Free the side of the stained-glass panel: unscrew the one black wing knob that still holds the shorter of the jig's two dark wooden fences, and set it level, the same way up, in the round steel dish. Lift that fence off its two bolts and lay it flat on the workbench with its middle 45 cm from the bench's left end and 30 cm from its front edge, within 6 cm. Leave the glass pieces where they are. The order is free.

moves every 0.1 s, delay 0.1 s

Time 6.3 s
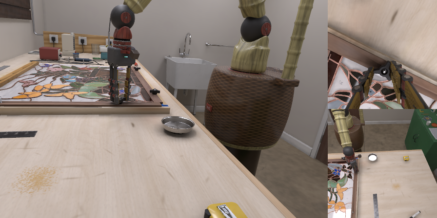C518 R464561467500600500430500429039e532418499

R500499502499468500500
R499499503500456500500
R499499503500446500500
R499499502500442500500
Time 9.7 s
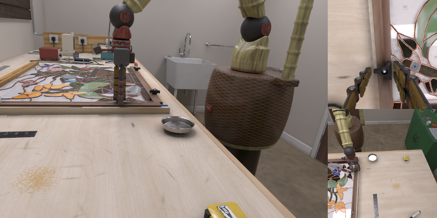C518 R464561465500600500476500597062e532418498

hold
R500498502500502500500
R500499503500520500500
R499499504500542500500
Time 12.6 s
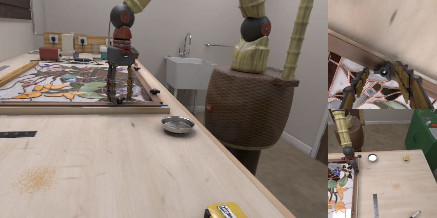C518 R464561467500600500427500432063e532418499

hold
hold
hold
hold
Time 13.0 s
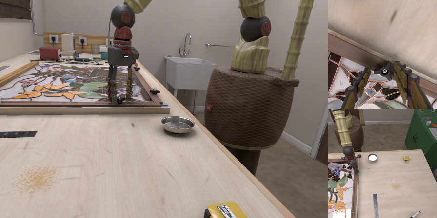C518 R464561468500600500427500432049e532418499

R501498501
hold
hold
hold
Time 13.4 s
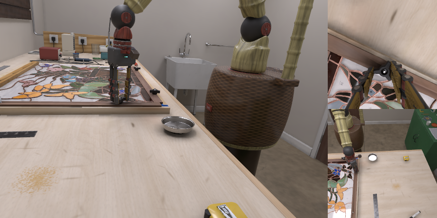C518 R464561467500600500427500432040e532418499

hold
R500498501499491500500
R500498502499470500500
R499498502500452500500
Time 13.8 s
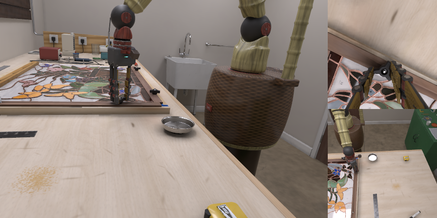C518 R464561468500600500434500424039e532418499

R499498502500444500500
R498498502500443500500
R499498502500443500500
R499498502500443500500
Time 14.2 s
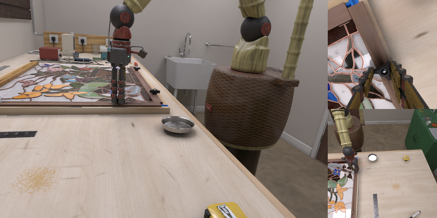C518 R463561468500600500509500400039e532418499

R499498501500442500500
R499498501500442500500
R499498501500443500500
R499498501500443500500
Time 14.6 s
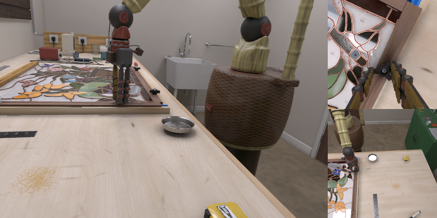C518 R462561467500600500574500432039e531418499

R500498501500442500500
R500498501500442500500
R501498501500443500500
R501498501500443500500
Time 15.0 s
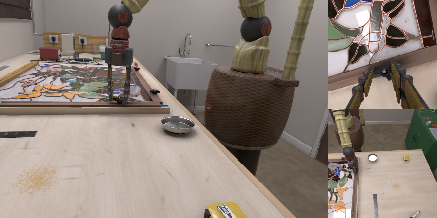C518 R462561466500600500600500509039e531419499

R501498501500442500500
R502497501500442500500
R502497502500442500500
R502496502500443500500
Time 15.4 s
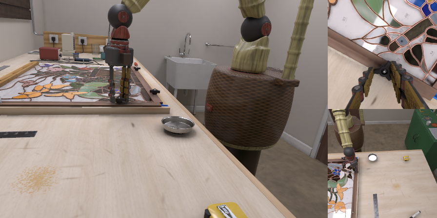C518 R463561465500600500551500586039e532419498

R503496502500443501500
R502495502500451501500
R501495502500472500500
hold
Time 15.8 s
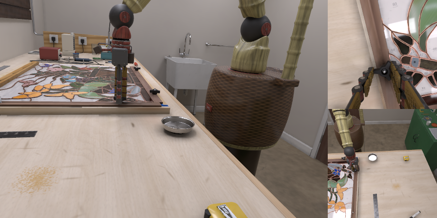C518 R464561465500600500485500599039e532418498

hold
R501498501500500500500
hold
hold
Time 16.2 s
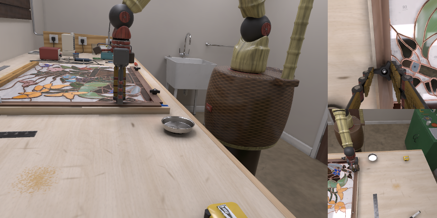C518 R464561465500600500477500597039e532418498

hold
R501498501500500500523
hold
R501498501
hold
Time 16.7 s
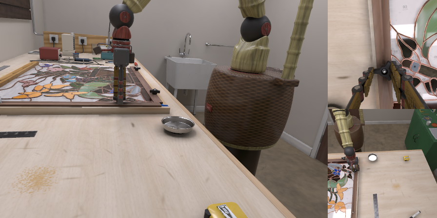C518 R464561465500600500477500597040e532418498

hold
hold
hold
hold
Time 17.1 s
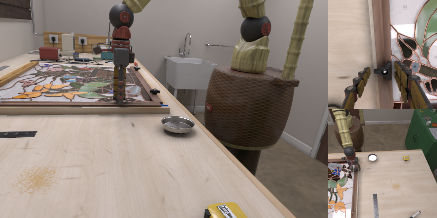C518 R464561465500600500477500597063e532418498

hold
R500498502500515500500
R499498504500538500500
R499498505500553501500
